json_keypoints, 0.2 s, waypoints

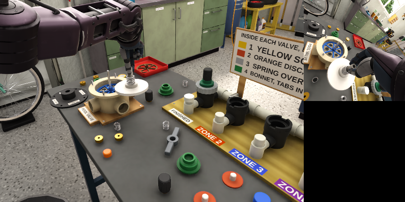R 433 -355 192, 0 0 -100, 78 62 0, 8, tips 13 29 105, 20 49 106, 5 49 106, -8 33 49, -18 33 44. Base. Camera -13 -812 471, 65 55 -53, 62 -78 -5
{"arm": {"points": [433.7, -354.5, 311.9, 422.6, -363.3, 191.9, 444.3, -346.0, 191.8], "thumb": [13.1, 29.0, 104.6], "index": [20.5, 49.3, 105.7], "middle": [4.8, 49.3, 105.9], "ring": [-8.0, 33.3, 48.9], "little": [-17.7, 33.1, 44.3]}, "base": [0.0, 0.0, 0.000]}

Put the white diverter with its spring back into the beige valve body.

{"arm": {"points": [439.4, -307.5, 343.5, 431.3, -313.2, 223.5, 447.0, -300.7, 223.5], "thumb": [14.1, 43.5, 99.4], "index": [18.4, 42.0, 103.6], "middle": [4.6, 41.4, 102.5], "ring": [-8.1, 34.2, 48.0], "little": [-17.3, 33.0, 43.9]}}
